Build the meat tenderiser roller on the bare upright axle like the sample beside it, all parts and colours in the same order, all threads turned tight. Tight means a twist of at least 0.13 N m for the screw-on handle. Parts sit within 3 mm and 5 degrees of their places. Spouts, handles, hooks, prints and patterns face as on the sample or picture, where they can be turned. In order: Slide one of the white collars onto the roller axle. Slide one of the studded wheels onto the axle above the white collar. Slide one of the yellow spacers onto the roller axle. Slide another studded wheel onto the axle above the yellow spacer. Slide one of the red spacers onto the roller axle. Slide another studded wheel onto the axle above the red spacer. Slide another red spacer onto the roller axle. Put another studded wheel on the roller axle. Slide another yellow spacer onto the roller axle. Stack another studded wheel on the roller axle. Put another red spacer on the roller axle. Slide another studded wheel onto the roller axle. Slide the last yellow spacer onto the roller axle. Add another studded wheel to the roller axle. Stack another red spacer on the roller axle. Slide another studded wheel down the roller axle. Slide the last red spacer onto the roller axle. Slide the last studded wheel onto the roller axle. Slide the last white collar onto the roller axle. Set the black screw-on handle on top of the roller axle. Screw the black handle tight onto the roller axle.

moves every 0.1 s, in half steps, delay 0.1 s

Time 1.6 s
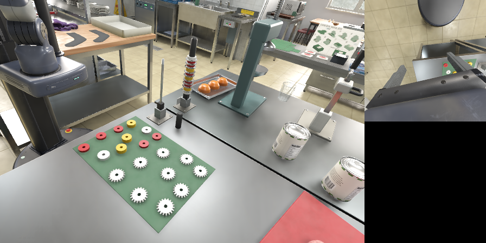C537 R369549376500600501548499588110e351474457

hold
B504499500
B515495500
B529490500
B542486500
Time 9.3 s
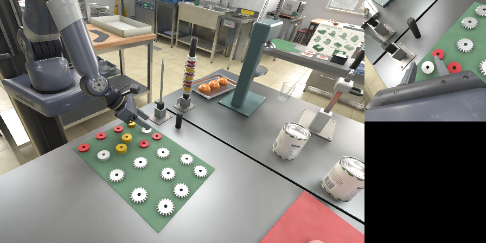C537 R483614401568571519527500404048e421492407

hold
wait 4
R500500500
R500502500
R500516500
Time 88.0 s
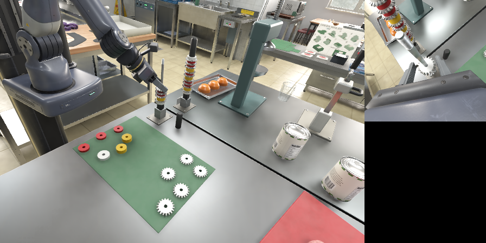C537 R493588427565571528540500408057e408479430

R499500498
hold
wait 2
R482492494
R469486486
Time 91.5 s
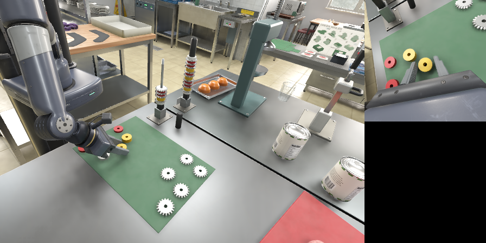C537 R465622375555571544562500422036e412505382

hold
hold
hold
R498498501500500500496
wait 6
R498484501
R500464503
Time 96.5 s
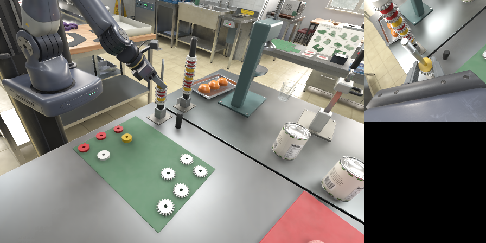C537 R493586427565571528540500408035e407478430

hold
hold
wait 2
R485492494
R470486488
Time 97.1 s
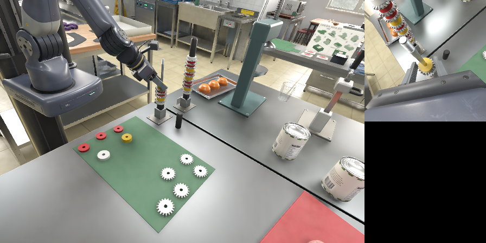C537 R493586426565571528540500408044e406478430

R460484478
R461486467500500500504
R474494444
R489506422500500500508
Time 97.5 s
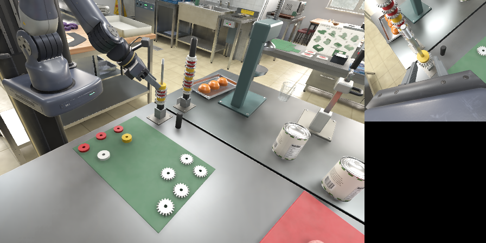C537 R485583421565571528540500408048e400476429

R504520405500504500500
R514530402500506500500
R522538403500506500500
R528544406500506500500
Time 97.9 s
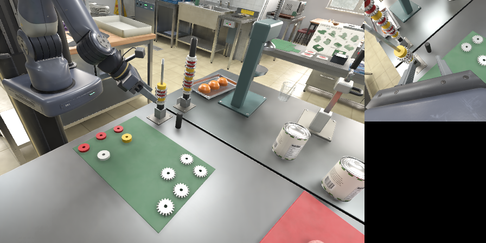C537 R487588400566570527537500407056e408482417

R531548407500508500500
R533548410498508501503
R534548411498506501500
R535550413499506498500
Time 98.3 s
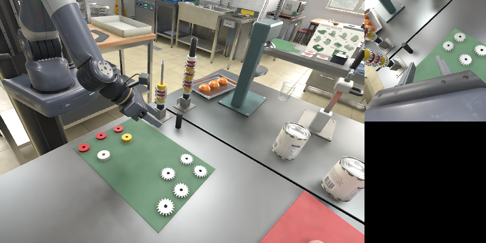C537 R494599380567571523533500406059e418493402

R537550412499508498500
R535546413500508500500
R533542420
R530536432499502498500
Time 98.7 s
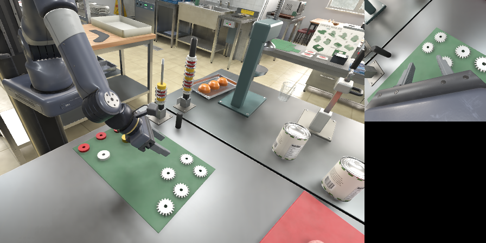C537 R502609361568571521528501404059e425507390

R519528454
R508518475
R503508490
R502502499
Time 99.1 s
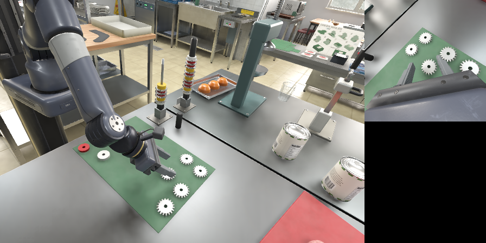C537 R506615352568570520528500404059e427514385

hold
hold
R498498501
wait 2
R498512501
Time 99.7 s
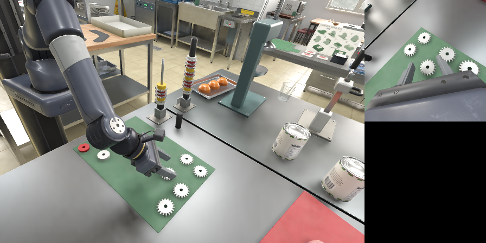C537 R506616352568570520528500404059e427514385

R498526501
R498530501
R497524500
R497512500
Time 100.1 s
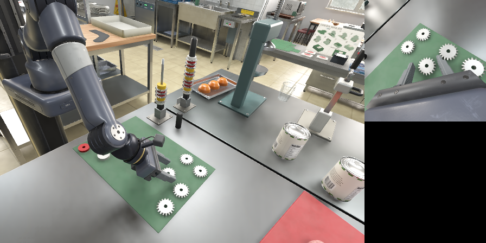C537 R506621352568570520528500404059e429517383

hold
R500498500
R500498500500500500485
R498498501
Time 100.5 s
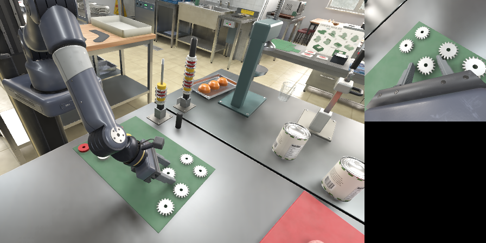C537 R506622352568570520528500404057e429518383

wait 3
R498498501500500500496
hold
hold
R498482501
R498462504
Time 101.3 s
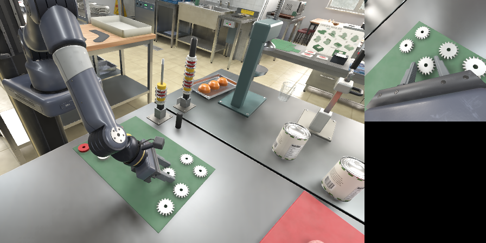C537 R506622352568571520528500404047e428517384

R497438515
R495420532
R492412547
R489414557500496500500
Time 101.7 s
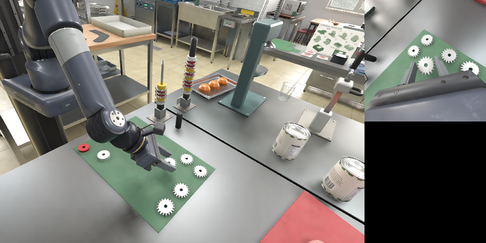C537 R506608357568571520528500404047e424505391

R489416563
R487418567500494500500
R484420569500494500500
R483420572500494500500
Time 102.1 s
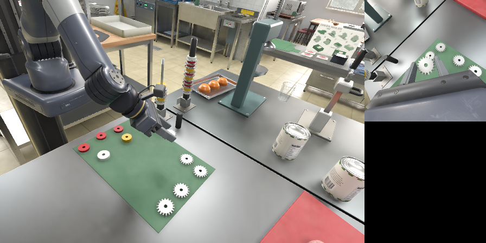C537 R503590370567571522531500405047e417491404

R483424575500494500500
R481426576
R481430576502494499500
R481432579502494499500
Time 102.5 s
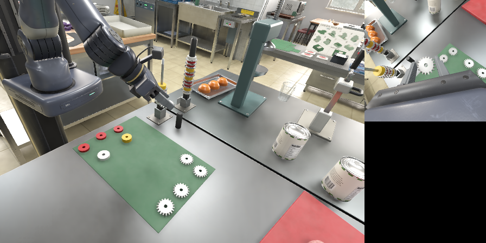C537 R500573387567571524534499406047e407481418

R481434582501494502500
R482438583501494502500
R483444588500494500500
R483452591
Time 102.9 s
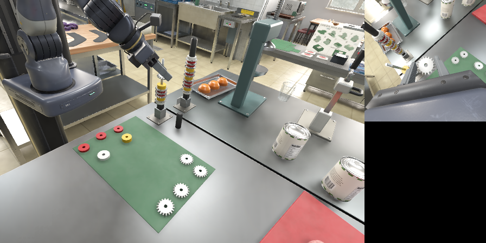C537 R496560405565571527538500408047e395475431

R484466589502498499500
R489482583
R495502561500498500500
R499514537
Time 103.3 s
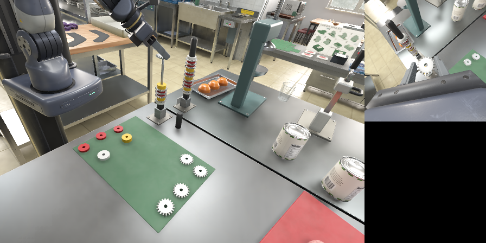C537 R493554424565571528539500408047e387473439

R500518516
R500516503
R499514498
R499510498
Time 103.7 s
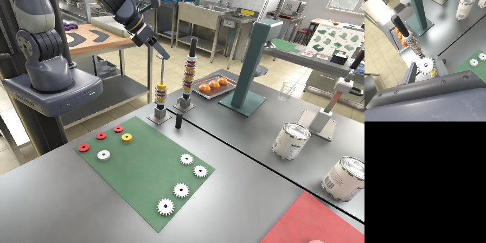C537 R493558427565571528540500408047e388473438

R499504498
hold
hold
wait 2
R499516498
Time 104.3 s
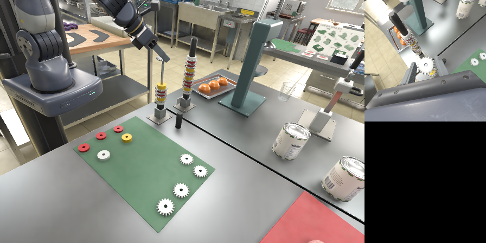C537 R493559427565571528540500408047e388473438

R499538498
R500568500500498500500
R500588500500496500500
R499584498500496500500
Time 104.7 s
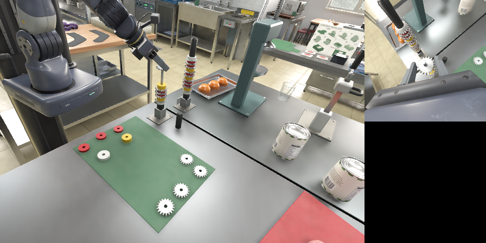C537 R493572427564571529541500409047e397475435

R496568498
R497542500
R500520500500500500510
R498506501
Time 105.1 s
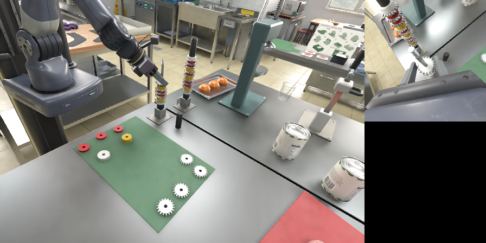C537 R493583427564571530542500409047e404477431

hold
hold
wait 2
R487494493
R474488487
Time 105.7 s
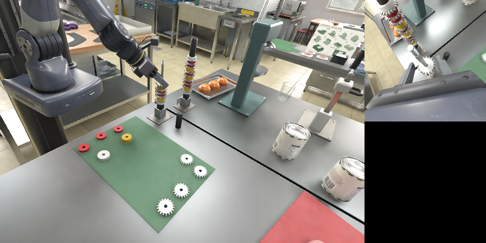C537 R493583427564571530542500409057e404477431

R465486485
R462492481
R457512475
R453534466500500500492
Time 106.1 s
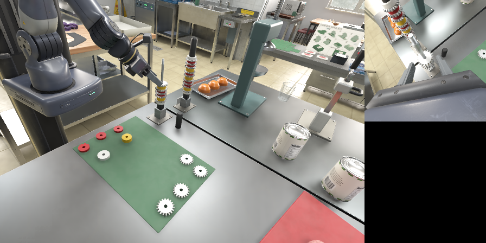C537 R486581423564571530542500409057e399476431

R448554460
R442566456500502500488
R440570456
R438570457
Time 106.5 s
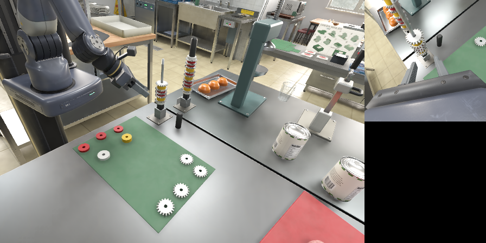C537 R474593414565570529541500409045e403479421

R438570455501502502500
R438566455
R446560458498502501500
R457552465
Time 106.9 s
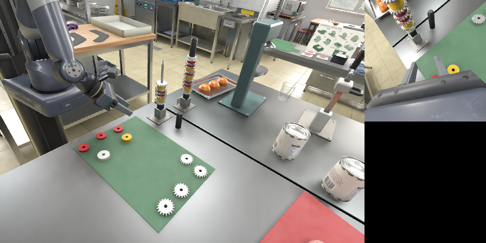C537 R461608404565570529540501408045e407487404

R473538476
R486526486
hold
hold
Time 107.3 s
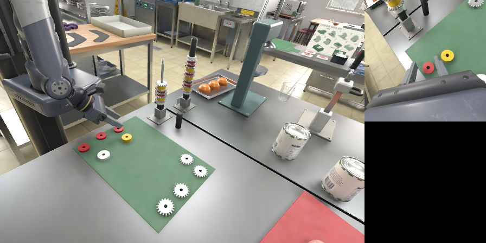C537 R456615400565570528540500408045e408491397

R498500501
R498500501
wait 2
R500514500
R500526500
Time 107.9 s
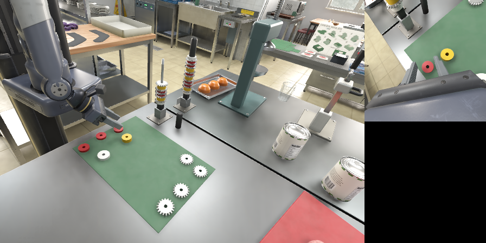C537 R456616400565571528540500408045e409492396

R500528500
R498524501
R498514501
hold
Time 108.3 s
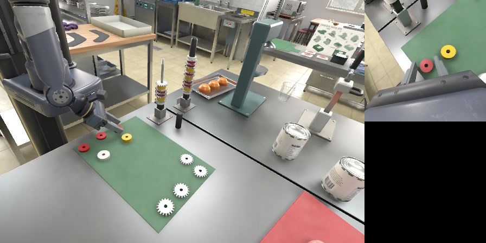C537 R456622400565571528540500408045e412496392

hold
R497500500500500500486
hold
hold
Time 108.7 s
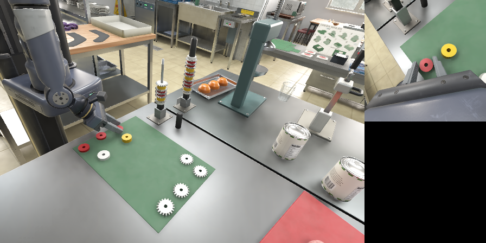C537 R456622400565571528540500408035e412496392

R500498500
hold
R500500500500500500496
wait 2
R498482501
R501460502
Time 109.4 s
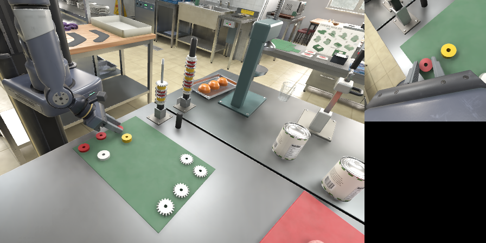C537 R456622400565571528540500408034e411495393

R508432504
R517410505
R525400508
R531396514
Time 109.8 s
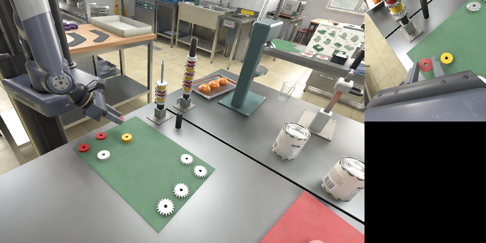C537 R458606400565571528540500408034e402483409

R535398518
R537400521
R543402525
R545404528
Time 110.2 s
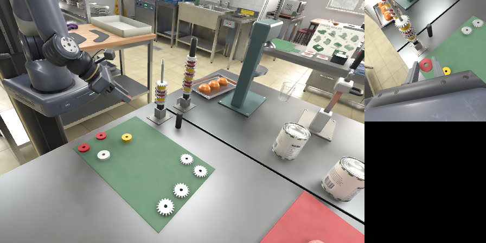C537 R466584405564571528540500408034e392475428

R547408534
R550412540
R555418546
R558426551
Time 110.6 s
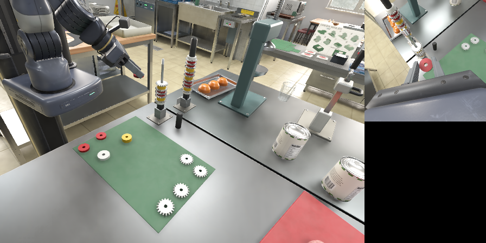C537 R477564413564571528540500408034e384473438

R561444554
R560464552
R547490539500500497500
R531510526
